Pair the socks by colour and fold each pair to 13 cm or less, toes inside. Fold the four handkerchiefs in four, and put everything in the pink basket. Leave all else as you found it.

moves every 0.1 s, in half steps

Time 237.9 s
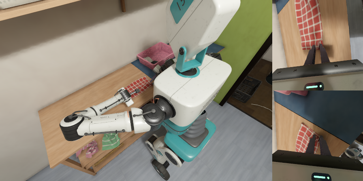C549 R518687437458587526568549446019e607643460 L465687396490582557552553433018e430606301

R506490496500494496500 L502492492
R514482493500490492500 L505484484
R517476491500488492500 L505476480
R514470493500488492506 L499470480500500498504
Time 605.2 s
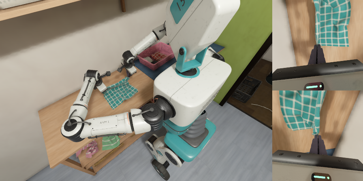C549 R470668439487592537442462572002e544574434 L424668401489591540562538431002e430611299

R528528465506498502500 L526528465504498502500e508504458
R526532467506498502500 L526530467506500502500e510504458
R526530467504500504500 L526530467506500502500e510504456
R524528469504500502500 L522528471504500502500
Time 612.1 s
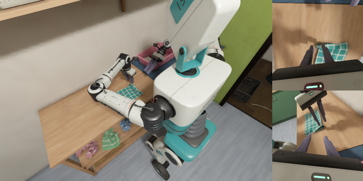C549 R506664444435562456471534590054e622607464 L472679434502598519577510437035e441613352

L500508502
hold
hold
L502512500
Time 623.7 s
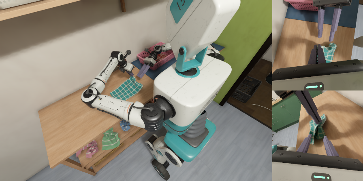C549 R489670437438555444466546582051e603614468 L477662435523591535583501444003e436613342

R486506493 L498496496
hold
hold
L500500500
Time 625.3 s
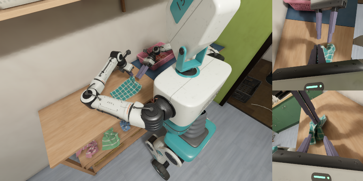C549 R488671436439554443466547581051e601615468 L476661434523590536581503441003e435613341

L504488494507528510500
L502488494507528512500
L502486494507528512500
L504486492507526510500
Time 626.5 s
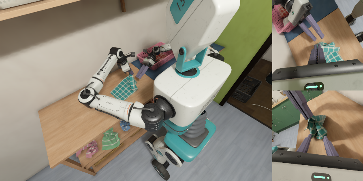C549 R488671436439554443466547581051e601615468 L478653431523591536530528409003e435609339

hold
hold
hold
hold
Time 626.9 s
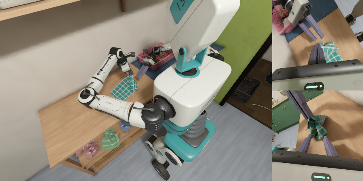C549 R488671436439554443466547581051e601615468 L478653431523590536530528409003e435609339

hold
hold
hold
hold
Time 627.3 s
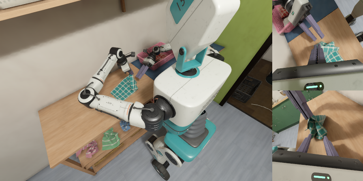C549 R488671436439554443466547581051e601615468 L478653431523590536530528409003e435609339

hold
hold
hold
hold
hold
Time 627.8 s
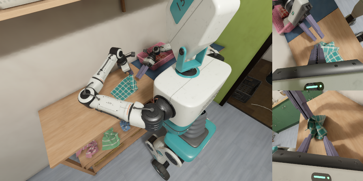C549 R488671436439554443466547581051e601615468 L478653431523590536530528409003e435609339

R508494492496512502495e522490499
R519490485492522504491
R523488481490526505500
R521490479490528505491
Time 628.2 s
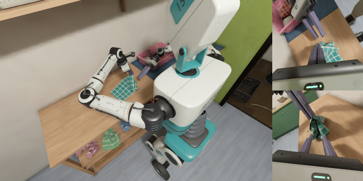C549 R491669434430550449476551583042e610614467 L478653431523590536530528409003e435609339

R519492479488528503500 L500500500
R519492479488526505496
R519494477490526505500
R517498477490526503500
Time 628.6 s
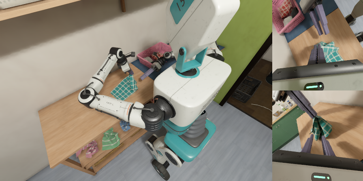C549 R495668429419543461491557582035e620613464 L478653431523590536530528409003e435609339

R513498473490526505500
R510498466490526505495
R506498460488526505500
R500500458488528505497
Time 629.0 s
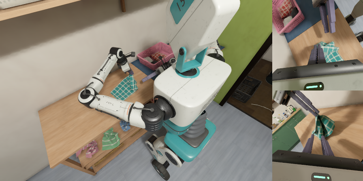C549 R498667421411537475505564577030e619608465 L478653431523590536530528409003e435609339

R496502458490528503500e449516511
R492502460492526504497e449542509
R490504467490526503500e446556505
R485504473490526505500e446562505
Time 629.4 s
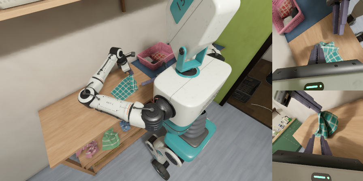C549 R496668413406533491518570569024e608615467 L479653431523590536530528409003e435609339

R483504483494520504500e448552499
R481504489496512502500
R476506495496508502500
R472508498496508502497
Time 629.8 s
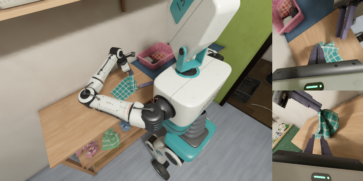C549 R492669410405531500524573564024e598623467 L478653431523590536530528409003e435609339

R470512502498508502500
R470512506498508502500
R480508505
R494502502
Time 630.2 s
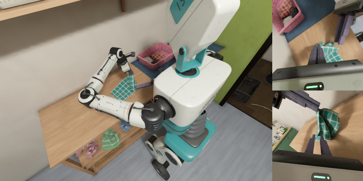C549 R486671410405530505527575561021e591627466 L478653431523590536530528409003e435609339

hold
hold
hold
hold
R480506501
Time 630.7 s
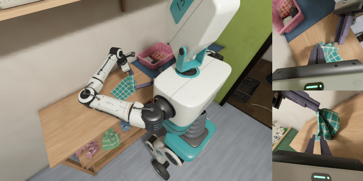C549 R486672411405530505527574561021e591627466 L478653431523590536530528409003e435609339

R462512502
R462514502
R470510502500500500497
R478506501
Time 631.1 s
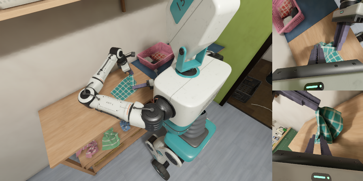C549 R478674411405530505526574561021e585628465 L478653431523590536530528409003e435609339

R486504499
R494502500
hold
R500500500500500500495
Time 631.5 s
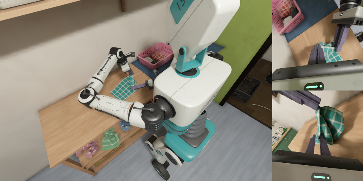C549 R476674411405530505527574561013e583629464 L478653431523590536530528409003e435609339

hold
R500500500500500500487
hold
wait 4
L500500500500500500507
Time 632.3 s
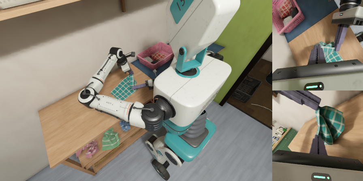C549 R476674411405530505527574561002e583629464 L478653431523590536530528409003e435609339

hold
hold
hold
L500500500500500500510
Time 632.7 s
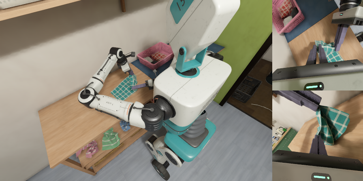C549 R476674411405530505527574561002e583629464 L478653431523590536530528409010e435609339

hold
hold
hold
L498490496500500500504
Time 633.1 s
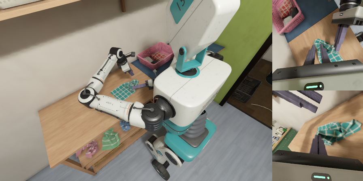C549 R476674411405530505527574561002e583629464 L478653431523590536530528409020e435609339

L494474492
L491458485500500500504
L487452479
R502500500504494498500 L483460477500500496500
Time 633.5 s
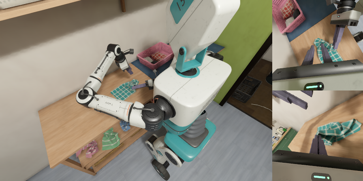C549 R476674411405530505526574561002e583629464 L476645428523590536530528409028e434606337

R502500502510484495500e507460510 L481474475499498490500
R504498504514476493500 L475484473497498484500
R504496504517472491500 L470488470497498482500
R506494504517472491500 L468490466497496484500
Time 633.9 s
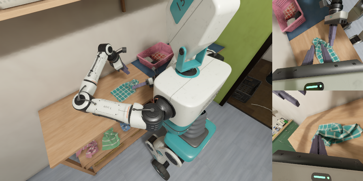C549 R477674412406534495521568570002e586619467 L472641423531588535534524409028e432607330

R508492504516472493500 L464488464497496484500
R510490507516472493500e512472505 L462490462497498484500e492504458
R512488509517472491500e516438501 L462492462497498484500
R513484511516472493500e510424499 L462492462497496484500
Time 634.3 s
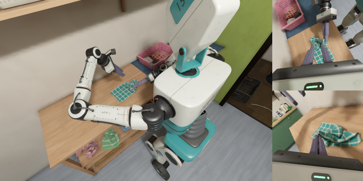C549 R479672413412542478506556582002e591607468 L463638413542584534539517410028e430609320

R513484511516472493500e508434494 L462494460497496482500
R514484509517472491500e508446492 L464494462497498482500
R515484511517472491500e507444490 L468494466497498484500
R517482511516472493500 L474496469497496484500
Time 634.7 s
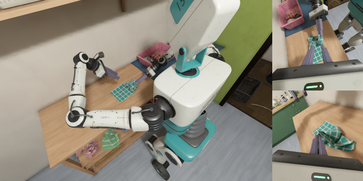C549 R482668415421550466491546589002e593594466 L455637405552578534543510410028e429611313

R517480513516472493500 L480498471497496484500
R517480511517472491500 L487498475497498484500
R517478511517472491500 L493498480497498484500
R519474511517476489500 L501502482501494482500
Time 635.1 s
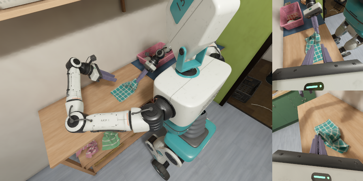C549 R486663418432560457474535590002e595585464 L452636400561572533546502411028e429613309

R521468511521484485500 L511506481507490478500
R525458511523490481500 L517510477513488477500
R529448514525492479500 L522516471517488477500
R533440514525492479500 L526520467517488477500
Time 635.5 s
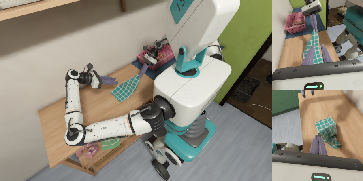C549 R492654421445574462469524592002e594566454 L455639395569557545554501416028e431619295

R535434514523490479500e518440455 L526522467515486477500
R535432514523490481500e524462469 L524520471515486475500
R533432516523490481500e521472475 L521518475515488475500
R533432514523492481500e515480481 L515516481513490481500
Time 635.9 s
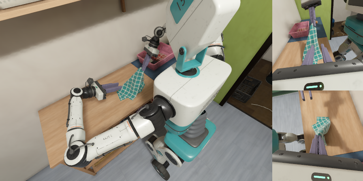C549 R500639424459587474466512593002e598556446 L461643388572538558562500422028e437620278

R533432516523492481500e513488487 L513512489509494488500
R535430518521492483500e508494492 L516510497506496492500
R537428518519492483500e504496496 L520510501506498492500
R537428518521492481500e498494494 L522510503506498492500
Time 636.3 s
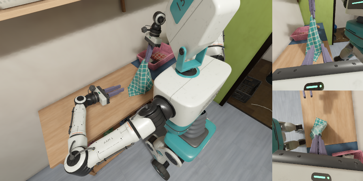C549 R508623428472595487461501592002e601554444 L464645387572529563565500424028e439620273

R535430516521492481500e491486483 L522508505506498494500
R531434512521492481500e488474471 L520508507506498494500
R526440507521492483500e482468465 L518506509504498492500
R518446505519492483500e478470463 L516506509504500494500
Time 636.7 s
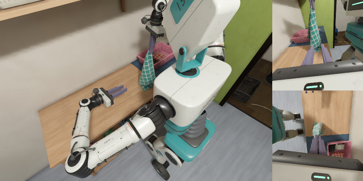C549 R514610430484599499456494590002e599549439 L468647388573523565567500425028e440621273

R514452503517492485500 L512508509
R510456501515494487500 L510508509
R510458501515494489500 L512506509
R508460498515494489500 L510506507
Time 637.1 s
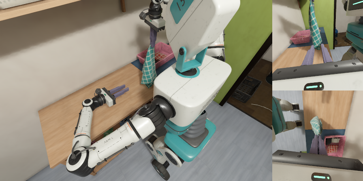C549 R517598431496599512450487585002e594544432 L471649390573521565566500425028e439623274

R508464498517494487500 L508504506
R506468498517494487500 L508504506
R504472498515494489500 L508506506
R502480498511496491500 L506504504
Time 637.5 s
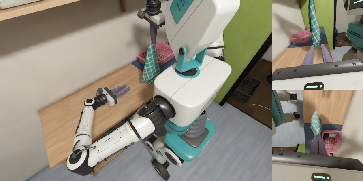C549 R519591430504597524445482581002e589541426 L473650392573521565566500425028e439624275

R502492500
R500498502502500500500
hold
R500500500 L500500500
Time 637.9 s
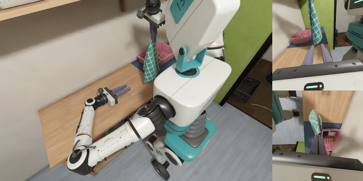C549 R519590431506596526444481580002e588541424 L473650392573521565566500425028e439624275

hold
hold
hold
hold
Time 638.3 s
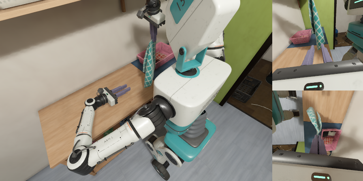C549 R519590430505596526444481581002e588541424 L473650392573521565566500425028e439624275

hold
hold
hold
hold
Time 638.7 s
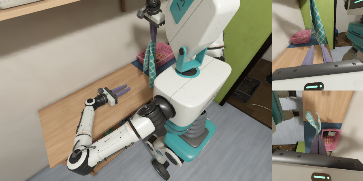C549 R519590430505596526444481581002e588541424 L473650392573521565566500425028e439624275

hold
hold
hold
hold
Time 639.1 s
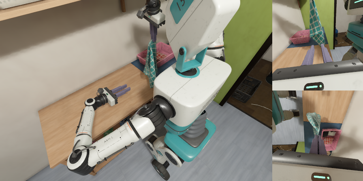C549 R519590430505596526444481581002e588541424 L473650392573521565566500425028e439624275

hold
hold
hold
hold
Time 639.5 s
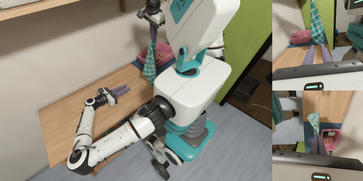C549 R519590430505596526444481581002e588541424 L473650392573521565566500425028e439624275

hold
hold
hold
hold
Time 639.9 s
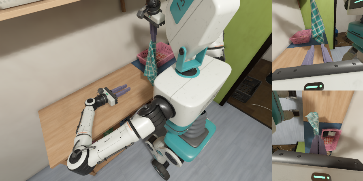C549 R519590430505596526444481581002e588541424 L473650392573521565566500425028e439624275

hold
hold
hold
hold
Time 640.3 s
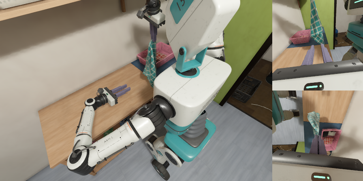C549 R519590430505596526444481581002e588541424 L473650392573521565566500425028e439624275

hold
hold
hold
hold
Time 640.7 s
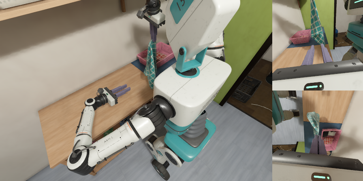C549 R519590430505596526444481581002e588541424 L473650392573521565566500425028e439624275

hold
hold
hold
hold
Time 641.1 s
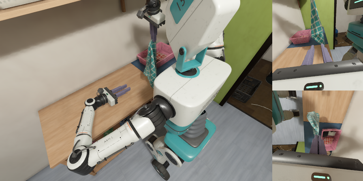C549 R519590430506596526444481581002e588541424 L473650392573521565566500425028e439624275

hold
hold
hold
hold
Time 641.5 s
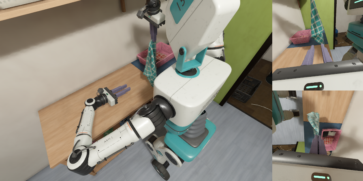C549 R519590430505596526444481581002e588541424 L473650392573521565566500425028e439624275

hold
hold
hold
hold
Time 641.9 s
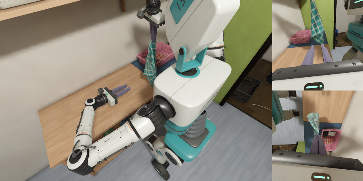C549 R519590430505596526444481581002e588541424 L473650392573521565566500425028e439624275

hold
hold
hold
hold
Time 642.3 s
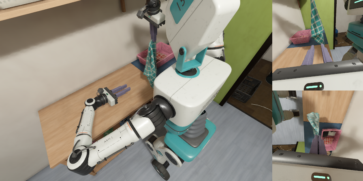C549 R519590430505596526444481581002e588541424 L473650392573521565566500425028e439624275

hold
hold
hold
hold
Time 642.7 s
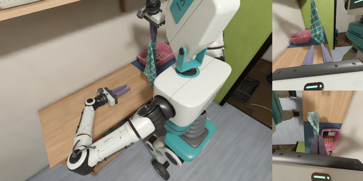C549 R519590430505596526444481581002e588541424 L473650392573521565566500425028e439624275

hold
hold
R502500498500512500500 L502500502500498500500
R502500498500524500500e493494484 L504498504
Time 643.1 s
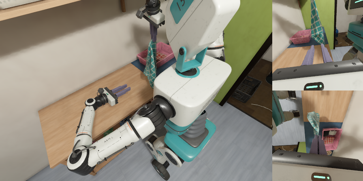C549 R519590430507596526449481584002e587541424 L473650392573521566567500426028e439624275

R502500496500526500500 L506496504500498500500
R504500494500526500500 L508496506500498500500
R506500494500528500500 L508496506500496500500
R506500496500528500500 L508496506
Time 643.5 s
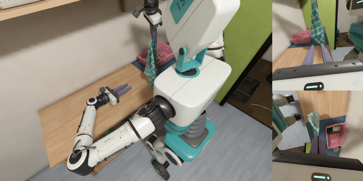C549 R520590429513596524468481593002e585539421 L475649393571521567569500427028e439624275

R506500494500526500500 L508496506500498500500
R504500494500526500500 L510494509500498500500
R506500494502528500500 L510494509
R506500494500528500500 L508496508500498500500
